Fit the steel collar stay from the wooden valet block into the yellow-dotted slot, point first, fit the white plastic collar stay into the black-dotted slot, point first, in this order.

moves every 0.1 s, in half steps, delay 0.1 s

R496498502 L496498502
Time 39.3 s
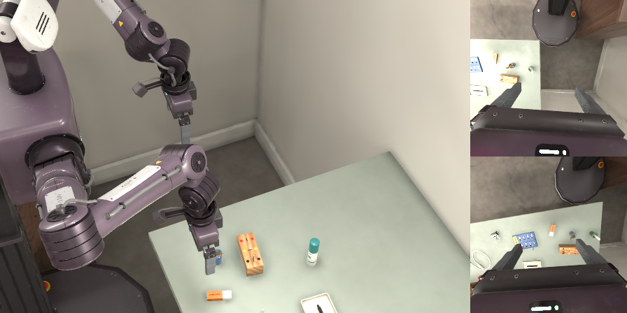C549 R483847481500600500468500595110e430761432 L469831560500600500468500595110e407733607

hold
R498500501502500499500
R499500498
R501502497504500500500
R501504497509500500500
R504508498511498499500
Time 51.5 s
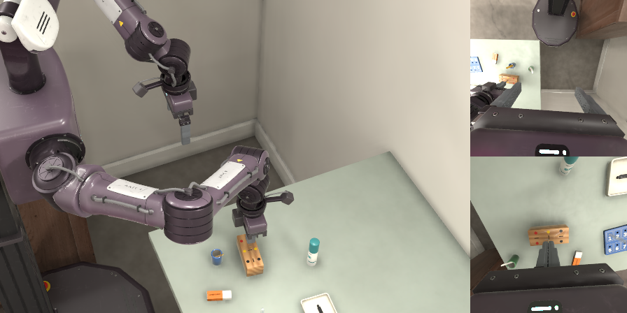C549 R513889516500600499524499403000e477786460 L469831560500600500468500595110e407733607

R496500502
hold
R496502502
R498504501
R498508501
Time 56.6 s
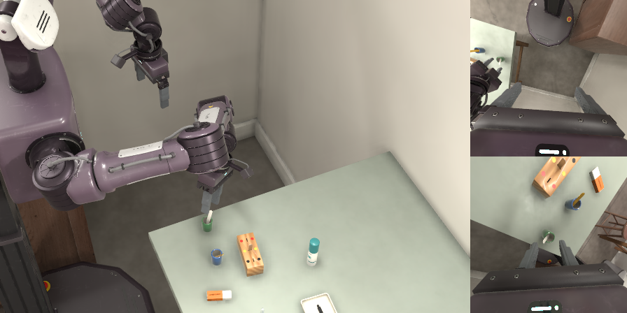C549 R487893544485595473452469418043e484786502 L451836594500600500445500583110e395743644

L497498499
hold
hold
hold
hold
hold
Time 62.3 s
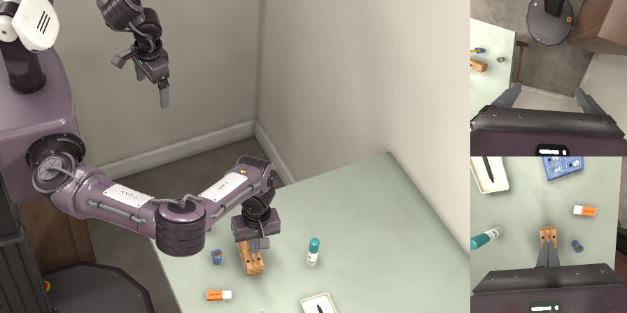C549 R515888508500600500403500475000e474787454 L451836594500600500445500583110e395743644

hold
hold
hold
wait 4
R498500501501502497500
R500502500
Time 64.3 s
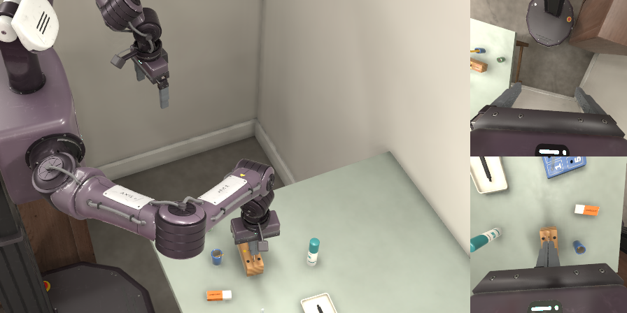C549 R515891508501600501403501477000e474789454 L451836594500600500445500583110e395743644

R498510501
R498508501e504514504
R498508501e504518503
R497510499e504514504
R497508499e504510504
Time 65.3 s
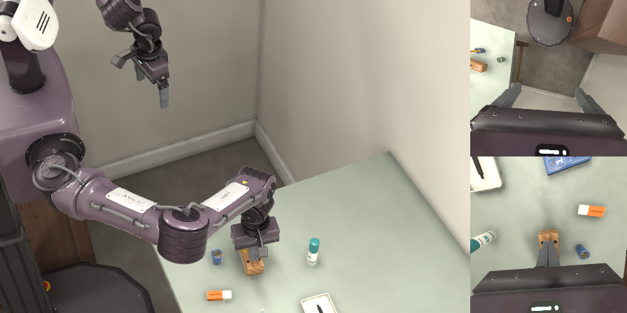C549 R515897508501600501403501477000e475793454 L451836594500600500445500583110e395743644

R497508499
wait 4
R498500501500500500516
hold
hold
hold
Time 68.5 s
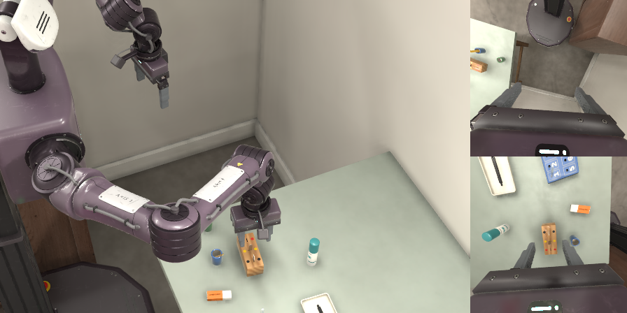C549 R515878508501600501403501477055e472786451 L451836594500600500445500583110e395743644

hold
hold
hold
hold
hold
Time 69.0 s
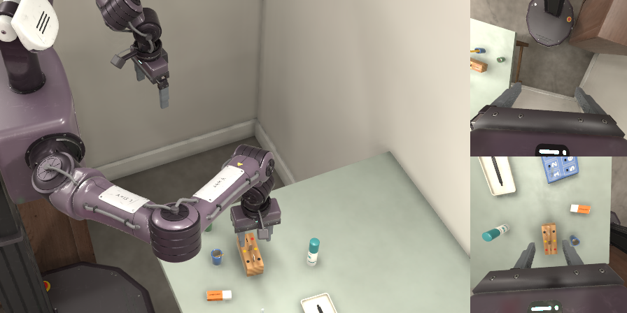C549 R515878508501600501403501477055e472786451 L451836594500600500445500583110e395743644

hold
hold
hold
hold
hold
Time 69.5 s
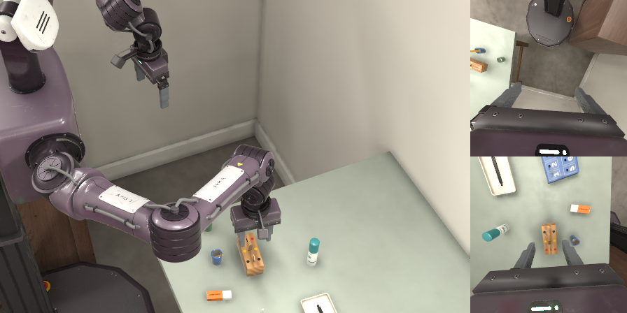C549 R515878508501600501403502477055e472786451 L451836594500600500445500583110e395743644

done
